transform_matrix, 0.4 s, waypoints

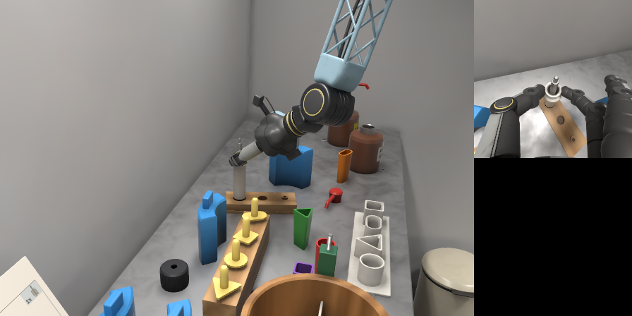R 801 -196 151, 65 -42 -63, -50 -87 6, 26, tips 0 -26 176, 30 102 173, 0 24 178, -30 102 173. Base. Camera 707 830 623, 10 -90 -42, -99 -11 1
matrix: 0.573 -0.498 0.651 0.801 -0.279 -0.865 -0.416 -0.196 0.771 0.057 -0.635 0.151; gripper: 0.026; thumb: 0.000 -0.026 0.176; index: 0.030 0.102 0.173; middle: 0.000 0.024 0.178; ring: -0.030 0.102 0.173
base: 0.000 0.000 0.000

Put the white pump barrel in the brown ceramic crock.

matrix: 0.556 -0.546 0.626 0.780 -0.312 -0.836 -0.452 -0.241 0.770 0.056 -0.635 0.226; gripper: 0.011; thumb: 0.000 -0.011 0.170; index: 0.030 0.098 0.175; middle: 0.000 0.002 0.169; ring: -0.030 0.095 0.176
